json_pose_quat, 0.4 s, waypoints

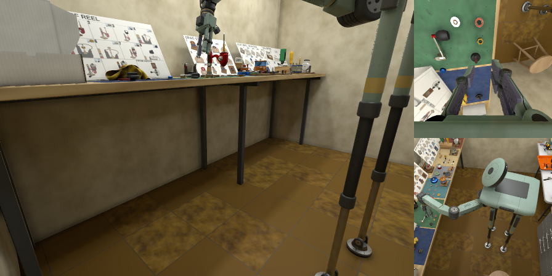R 728 292 903, -19 31 -93, -98 -15 15, 34. Base. Camera -111 862 802, 78 -55 -30, -58 -82 -2
{"arm": {"position": [0.728, 0.292, 0.903], "rotation": [0.053, -0.737, 0.651, 0.175], "gripper": 0.034}, "base": [0.000, 0.000, 0.000]}

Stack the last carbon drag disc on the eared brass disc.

{"arm": {"position": [0.766, 0.444, 0.850], "rotation": [0.074, -0.736, 0.636, 0.221]}}
